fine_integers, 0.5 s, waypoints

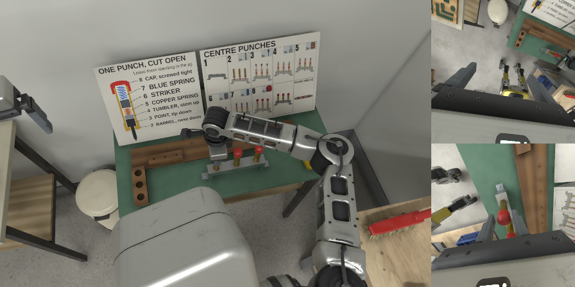R 492 -138 153, 0 0 -100, 98 -17 0, 37. L 472 254 540, 0 0 -100, 0 -100 0, 110. Base. Camera 102 -10 1024, 44 -14 -89, -31 -95 0
49183,-13764,15262,24015,20173,-5,3695,47231,25427,53997,31415,14,11,11000,0,0,0

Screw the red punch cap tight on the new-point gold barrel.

49263,-13793,14921,19444,24610,2,3695,47205,25420,54006,31417,20,9,11000,5,-1,3
